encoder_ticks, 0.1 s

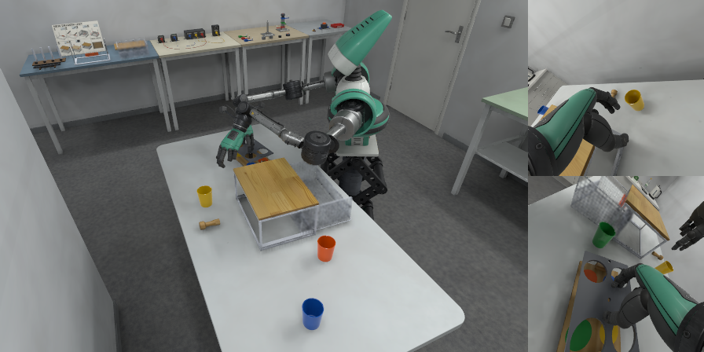R joints 78 0 -68 55 97 -80 -62, 490 137 76, -1 1 -100, -37 93 1, 52, tips 15 12 125, 23 74 125, 6 83 125, -10 42 56, -22 42 51. L joints 88 69 -75 104 49 -102 102, 521 416 172, 15 1 -99, -31 -95 -5, 50, tips 15 -14 124, 23 -79 126, 7 -79 126, -10 -40 66, -21 -39 59. Torso joints 291. Base. Camera 156 1519 930, 15 -79 -59, -98 -17 -2
2937,2043,1271,2674,3152,1143,1339,52,15,12,125,23,74,125,6,83,125,-10,42,56,-22,42,51,3050,2831,1195,3236,2601,889,3204,50,15,-14,124,23,-79,126,7,-79,126,-10,-40,66,-21,-39,59,291,0,0,2048

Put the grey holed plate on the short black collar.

2937,2044,1271,2674,3153,1143,1340,37,17,41,119,22,59,122,6,69,122,-10,42,57,-22,42,51,3045,2816,1201,3166,2585,860,3246,50,15,-14,124,23,-80,126,7,-79,126,-10,-40,66,-21,-39,59,291,0,0,2048
